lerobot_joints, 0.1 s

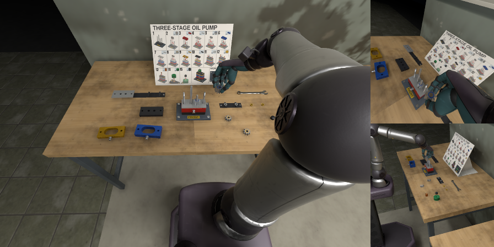R joints -24 6 -42 101 46 68 -60, 466 30 199, -16 25 -96, 84 55 0, 21, tips 15 29 124, 20 64 125, 4 65 125, -12 58 122, -28 60 109. Torso joints 569. Camera 13 155 594, 57 1 -82, 2 -100 0
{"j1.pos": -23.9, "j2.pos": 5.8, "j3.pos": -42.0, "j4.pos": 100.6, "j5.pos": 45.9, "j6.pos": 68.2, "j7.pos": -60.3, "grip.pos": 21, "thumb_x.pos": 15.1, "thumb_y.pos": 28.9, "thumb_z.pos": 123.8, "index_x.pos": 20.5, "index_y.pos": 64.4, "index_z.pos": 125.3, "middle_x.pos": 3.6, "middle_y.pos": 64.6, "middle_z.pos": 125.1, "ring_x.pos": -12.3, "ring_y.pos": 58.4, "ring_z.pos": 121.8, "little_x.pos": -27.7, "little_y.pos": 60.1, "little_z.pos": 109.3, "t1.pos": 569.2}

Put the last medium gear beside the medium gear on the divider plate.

{"j1.pos": -29.2, "j2.pos": 7.4, "j3.pos": -37.5, "j4.pos": 98.3, "j5.pos": 45.7, "j6.pos": 62.5, "j7.pos": -52.1, "grip.pos": 6, "thumb_x.pos": 16.5, "thumb_y.pos": 46.6, "thumb_z.pos": 118.5, "index_x.pos": 20.2, "index_y.pos": 52.1, "index_z.pos": 121.4, "middle_x.pos": 3.9, "middle_y.pos": 57.7, "middle_z.pos": 122.7, "ring_x.pos": -12.3, "ring_y.pos": 59.0, "ring_z.pos": 121.8, "little_x.pos": -27.7, "little_y.pos": 60.0, "little_z.pos": 109.3, "t1.pos": 569.2}
